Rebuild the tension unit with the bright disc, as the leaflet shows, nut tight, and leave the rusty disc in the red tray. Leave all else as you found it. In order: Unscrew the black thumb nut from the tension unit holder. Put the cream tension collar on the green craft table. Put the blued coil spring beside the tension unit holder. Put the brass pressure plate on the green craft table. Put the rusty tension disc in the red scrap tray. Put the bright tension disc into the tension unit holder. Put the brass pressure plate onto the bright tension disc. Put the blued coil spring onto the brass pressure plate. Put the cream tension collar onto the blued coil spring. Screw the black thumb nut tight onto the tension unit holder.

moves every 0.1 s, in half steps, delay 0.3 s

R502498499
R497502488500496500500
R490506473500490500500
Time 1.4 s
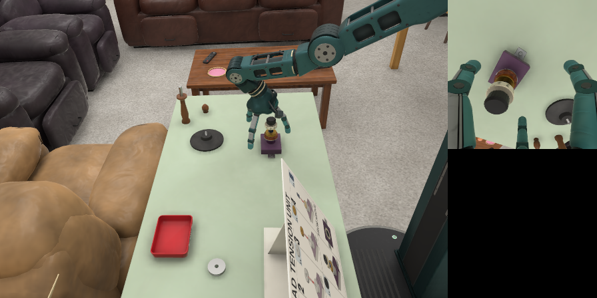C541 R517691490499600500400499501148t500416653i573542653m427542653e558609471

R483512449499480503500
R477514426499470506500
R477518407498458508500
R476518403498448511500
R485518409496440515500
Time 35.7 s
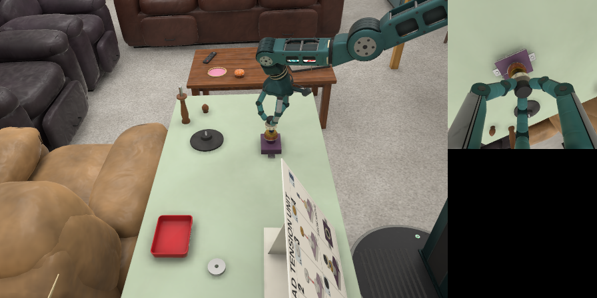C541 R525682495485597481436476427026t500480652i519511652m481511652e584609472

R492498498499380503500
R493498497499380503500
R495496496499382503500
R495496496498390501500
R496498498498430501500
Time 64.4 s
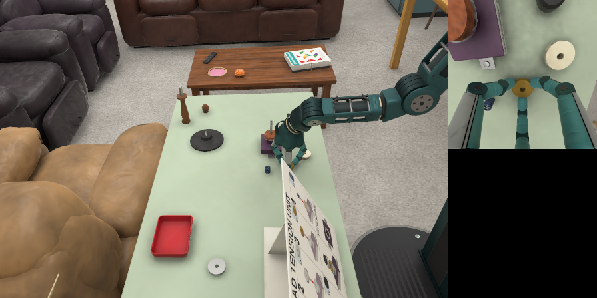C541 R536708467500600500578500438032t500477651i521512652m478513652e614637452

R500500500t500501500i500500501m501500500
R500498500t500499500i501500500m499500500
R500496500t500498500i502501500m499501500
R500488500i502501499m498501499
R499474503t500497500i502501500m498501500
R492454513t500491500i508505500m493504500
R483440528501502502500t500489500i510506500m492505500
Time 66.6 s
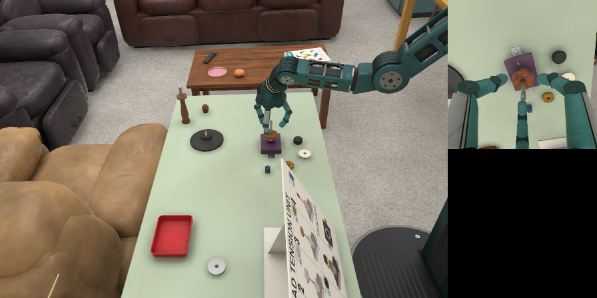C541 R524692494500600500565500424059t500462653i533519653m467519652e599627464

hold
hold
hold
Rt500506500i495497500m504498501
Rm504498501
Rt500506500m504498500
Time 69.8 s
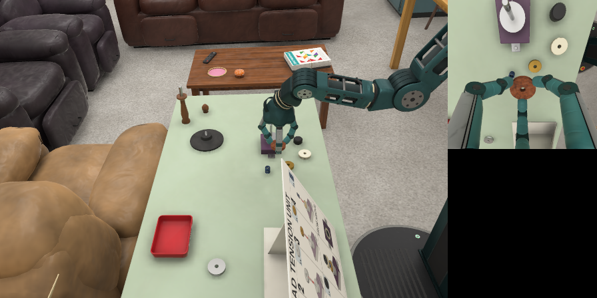C541 R527686459500600501586500450039t500473652i524514652m475515653e608634450

R507538421498480501500
R505526446500488500500
R502512474
R500502493497498499500
hold
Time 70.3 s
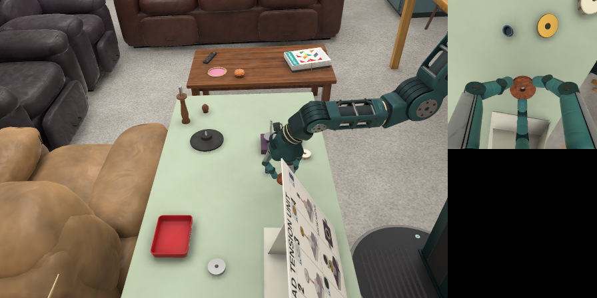C541 R529697437500600501595500468039t500473652i524514652m475515653e611636443

hold
hold
B503500500
B511500499
R498500501 B522500499
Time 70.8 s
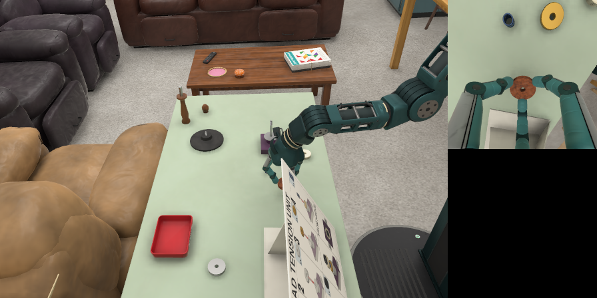C541 R529697436500600500595500468039t500473652i524514652m475515653e611635443

B534500498
B545500498
B554500498
B560500497
B564500496
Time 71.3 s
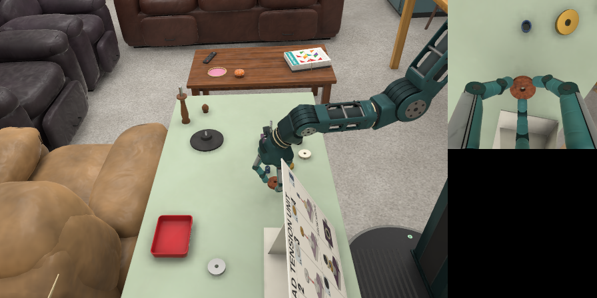C541 R519696437500600500595500468039t500473652i524514652m475515653e603636443

B567500496
B567500497
B564500497
B560500497
B553500497
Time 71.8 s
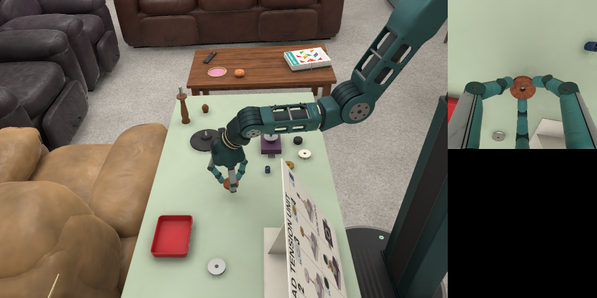C541 R485697439500600500594500467039t500473652i524514652m475515653e570635444

B544500497
R506496501501500502500 B534500498
B523500499
B511500500
hold
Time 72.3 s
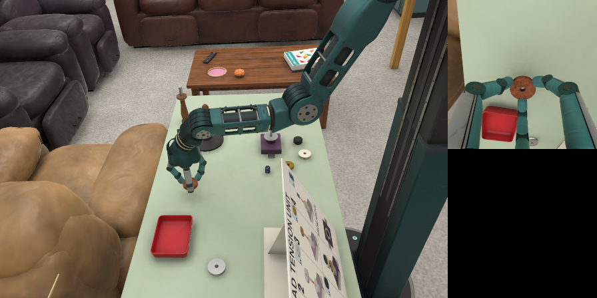C541 R456697441501600500594499466039t500473652i524514652m475515653e540635445

hold
hold
hold
hold
R495502477500496500500
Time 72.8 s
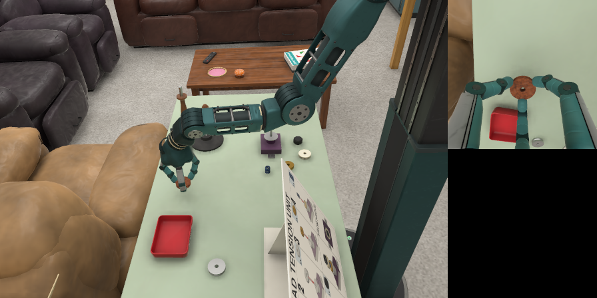C541 R453696441500600500594500466039t500473652i524514652m475515653e534636446

R495500453500490500500
R495498431500484500500
R495498417500482500500
R492500409500482500500
R490502406500480500500
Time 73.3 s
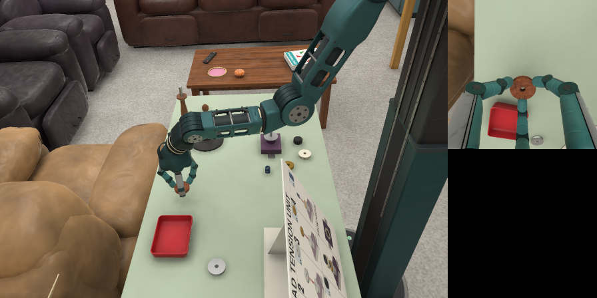C541 R452697435500600500596500471039t500473652i524514652m475515653e534635444

R490502408499480498500
R493500413499482498500
R495498427498484501500
R496500443498488501500
R498500468
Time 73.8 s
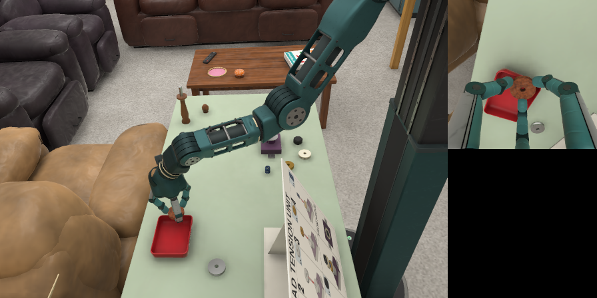C541 R450697408501600501599499490039t500473652i524514652m475515653e527628432

R499500488500498500500
hold
R499498503
R501500502
R506512494498498501500
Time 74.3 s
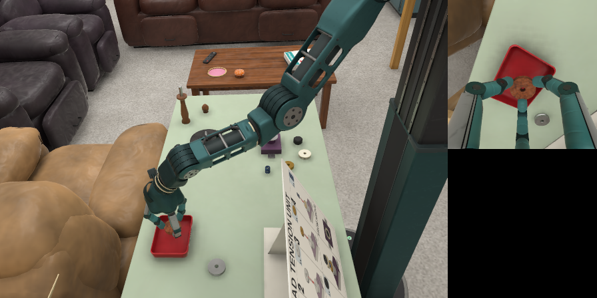C541 R449697400500600501600500495039t500473652i524514652m475515653e524625428

R509526489498496501500
R508534490
R503534493
R501530497
R500522500
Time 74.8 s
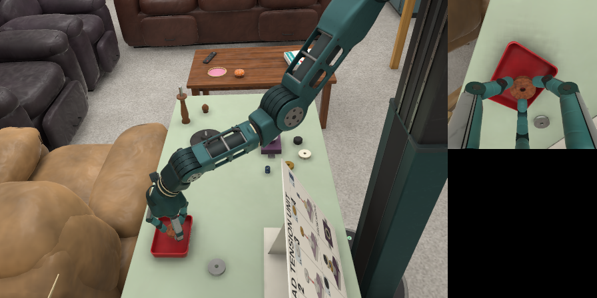C541 R450702399500600500600500497039t500473652i524514652m475515653e525625427

hold
hold
hold
hold
Rt500504499i494496498m506497498
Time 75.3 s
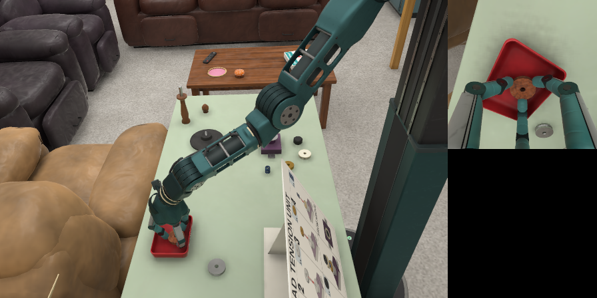C541 R450706399500600500600500497039t500473652i524514652m475515653e522623426

R500498500t500499500i499500500m501500500
Ri501500500m499500500
R500496500t500499500i501501500m499501500
R500488500t500498500i502501500m498501500
R500476500t500497500i502501500m498501500
R500464500t500491500i507504500m493504500
R501456502500506500500m495503500
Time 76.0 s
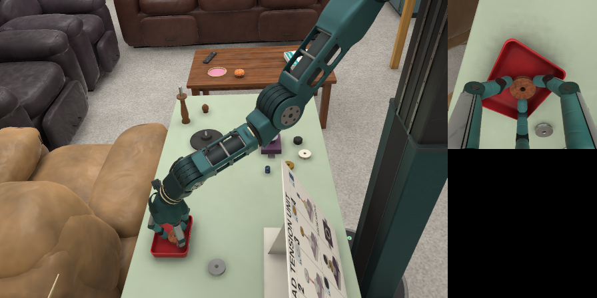C541 R450705399500600500600500497044t500471653i526515653m473516653e523624426

R506458498498536497500
R509464496498568494500
R512468492498586494500
R515476490497592492500
R519482490497592492500
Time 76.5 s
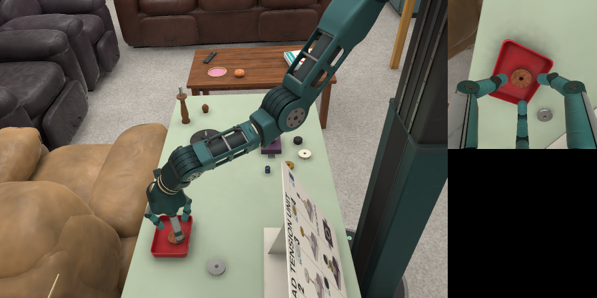C541 R452695398501600498596498472059t500462653i533519653m467519653e525625425

R524484489494592492500
R528488488493592493500
R528492488493592493500
R529496486492590496500
R531498485493590497500
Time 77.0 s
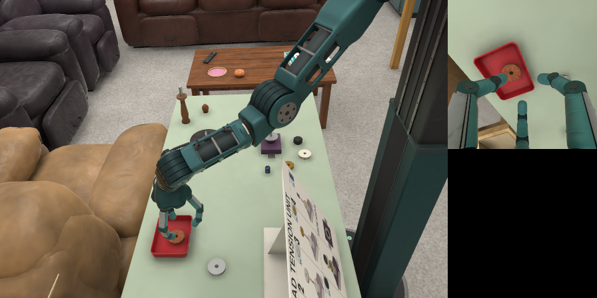C541 R456691395503600491550491414059t500462653i533519653m467519653e519617419

R534502482494590499500
R533504481494590499500
R532508479496590501500
R529508478497590499500
R528510477499590498500
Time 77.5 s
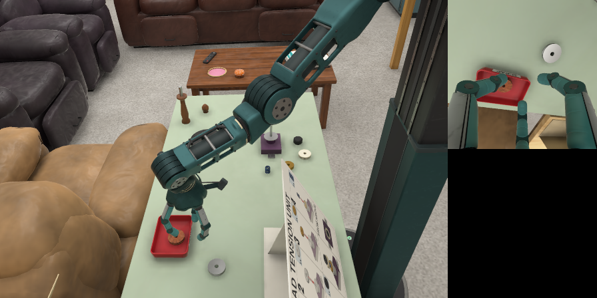C541 R465690390493599485462484409059t500462653i533519653m467519653e516612417

R527512475499592498500
R525512476501592497500
R523512477499592496500
R519514478498592494500
R517516479499590491500
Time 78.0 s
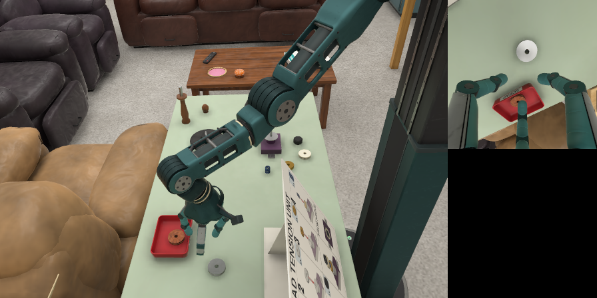C541 R472693384484599495407483467059t500462653i533519653m467519653e518614416

R513514480498590489500
R511514481495590489500
R509514484491592489500
R507512486490590492500
R505510489491590494500
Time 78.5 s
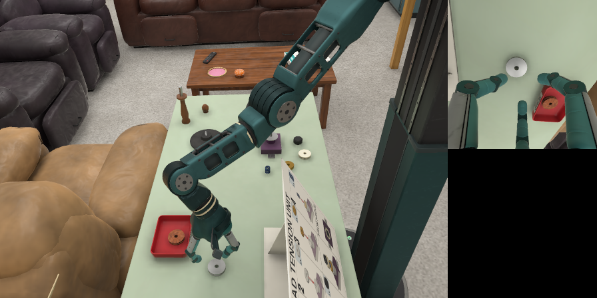C541 R477696379491600504409490540059t500462653i533519653m467519653e518615417

R504508492492584496500
R502506496493552497500
R501502497497518499500
hold
hold
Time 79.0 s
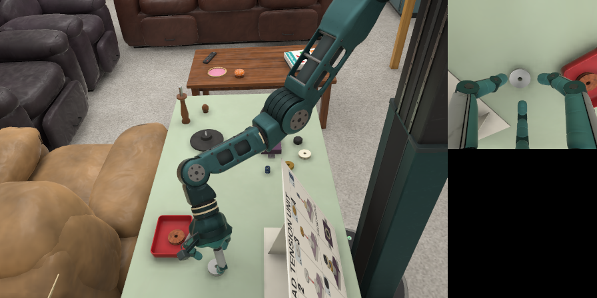C541 R479699376500600499466501594059t500462653i533519653m467519653e528627425

hold
hold
R501500502
R502500503
hold
hold
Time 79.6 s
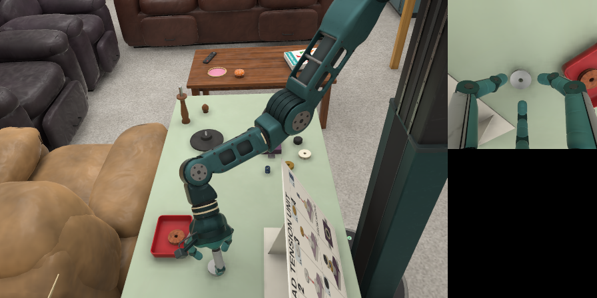C541 R479699375500600499467500594059t500462653i533519653m467519653e528627425

hold
R499516496
R502534492
R503540493502498499500
R501534497
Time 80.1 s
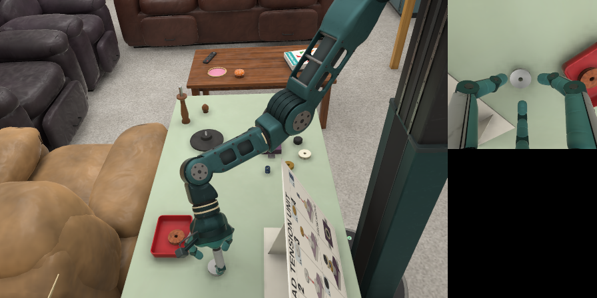C541 R479701375500600499467500594059t500462653i533519653m467519653e528627425

R499520498
hold
hold
Rt500503500i497498500m503498500
Rt500506500i495497500m505497500
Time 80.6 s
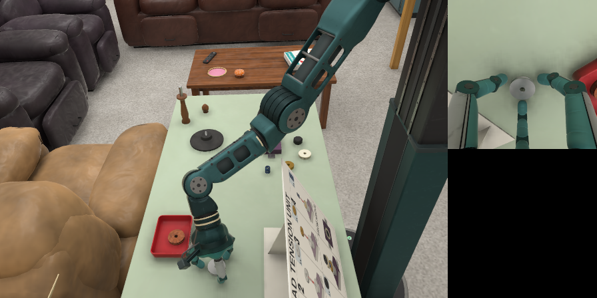C541 R479707374500600500466500594059t500462653i533519653m467519653e525623422

hold
Rt500506500i495497500m505497500
Rt500506500i495497500m505497500
Rt500506500i495497500m505497500
Rt500506500i495497500m505497500
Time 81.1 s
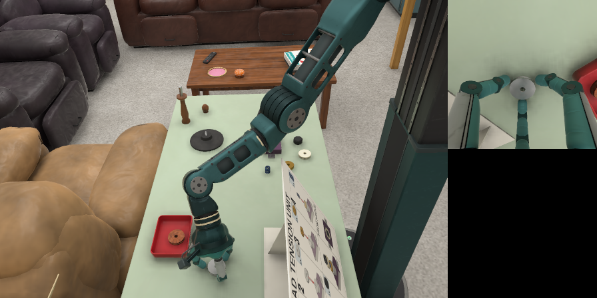C541 R479707374500600500466500594048t500468653i529517653m472516653e525623422

Rt500503499i497498499m504498499
Rt500505498i492496497m508495497
Rt500508496i488493495m512493495
R500500500t500509496i488493495m513493495
R500494500
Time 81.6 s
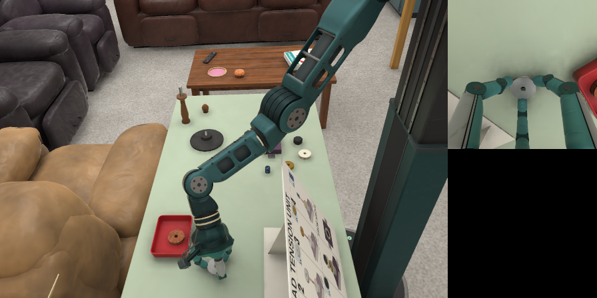C541 R479707375500600500466500594042t500472653i526515653m474515653e525623422

R499486503500494500500
R493480512504466502500
R488476522506436506500
R482476534510418508500
R479476545510414508500
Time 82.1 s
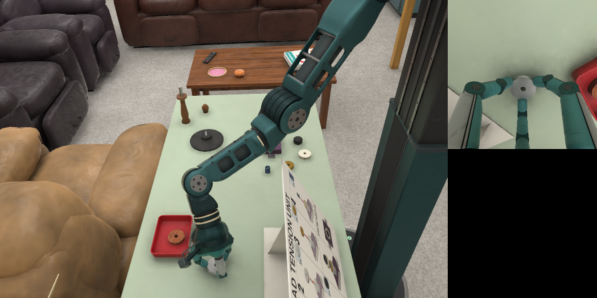C541 R479705376499600501457499590040t500473652i525515652m475514653e524623422

R475474553508412509500
R470476560506414508500
R463474568504414507500
R461474571502412503500
R457474576501412502500
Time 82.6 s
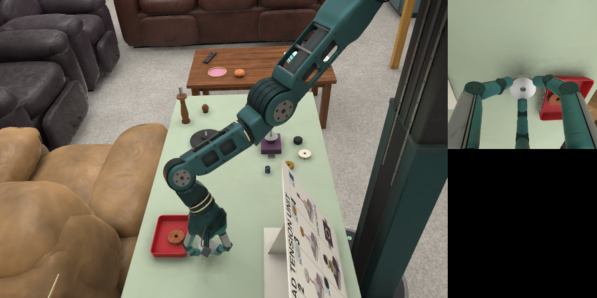C541 R472699388488599503407488534040t500473652i525515652m475514653e517616421

R455474578503414501500
R455472580504414499500
R454468583503414498500
R458466585505412497500
R459464583508412497500
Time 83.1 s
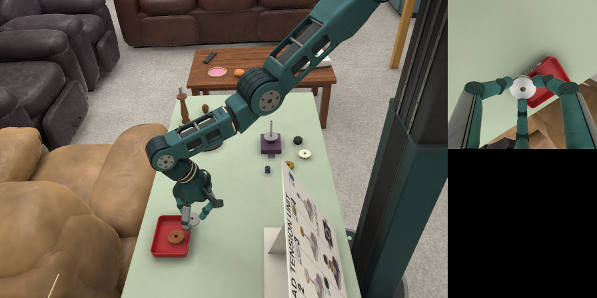C541 R461692407488599493411486457040t500473652i525515652m475514653e510611427

R460464581508412497500
R462464580509414499500
R464466579509412499500
R469466576508412502500
R471466572507412503500
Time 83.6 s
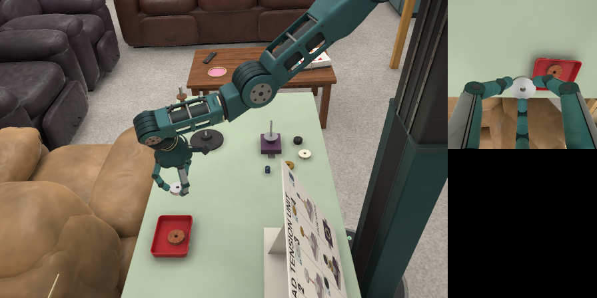C541 R451684427497600491462491408040t500473652i525515652m475514653e508612433

R474468565507412503500
R478470558507412503500
R483476550505414504500
R486480540503414505500
R491484530502420503500
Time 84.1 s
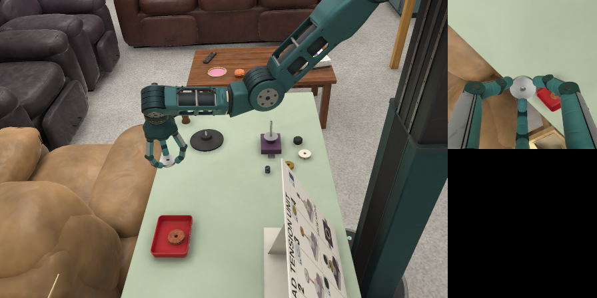C541 R443674447502600498547497412040t500473652i525515652m475514653e515622443

R495490518502450503500
R499498506501482502500
hold
hold
R500500500
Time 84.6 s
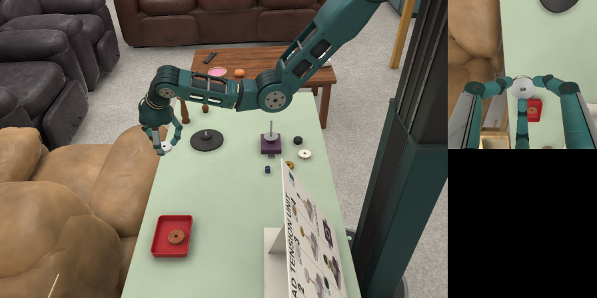C541 R441671454500600500586500449040t500473652i525515652m475514653e521627449

hold
B497500497
B489500491
B477500482
B465501474
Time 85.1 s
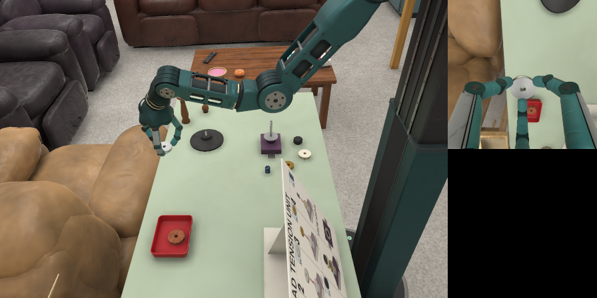C541 R441671454500600500586500448040t500473652i525515652m475514653e521627449

B454501465
R509494503 B445502459
B439503454
R503498501 B435503451
B433503451
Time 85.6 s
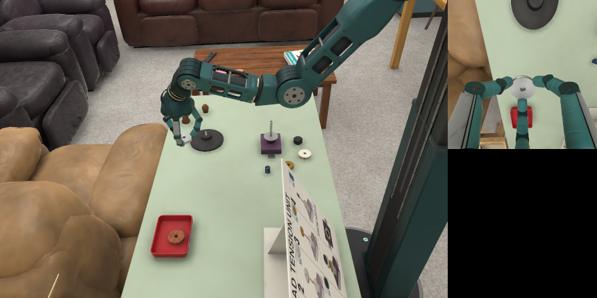C541 R462671468500600500580500440040t500473652i525515652m475514653e541627455

B435503452
B438503454
B444502459
B452502465
Rm512494495 B462501471
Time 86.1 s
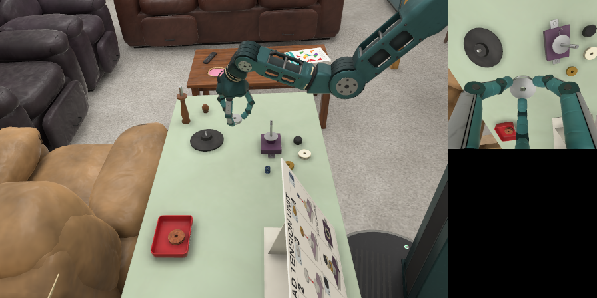C541 R502671488500600500568500426040t500473652i525515652m475514653e577627460

R493504500 B473501480
B485500490
R493504500
hold
R496502501
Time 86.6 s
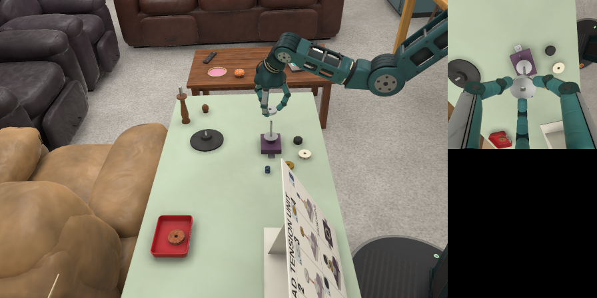C541 R524671495500600500561501420040t500473652i525515652m475514653e594627460

hold
hold
hold
R504520499
R506540501m512494495
